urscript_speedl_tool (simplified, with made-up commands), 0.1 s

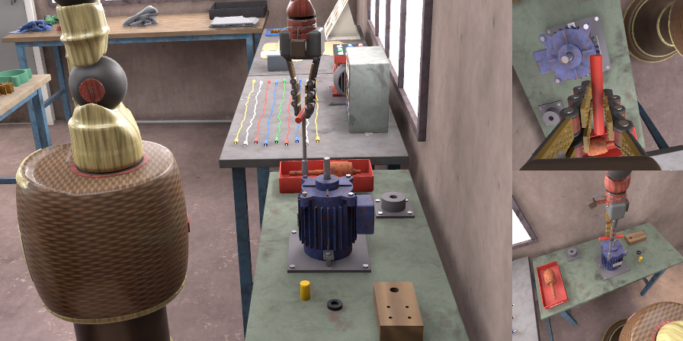R 84 448 1419, 0 100 0, -96 0 28, 13. Base. Camera 796, -2 39 92, 100 5 0

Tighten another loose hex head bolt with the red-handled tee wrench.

speedl(in_tool([0.000, 0.000, 0.000, -0.01, 0.01, -2.05]), a=5)
rq_move(255)
set_base([0.000, 0.000, 0.00])
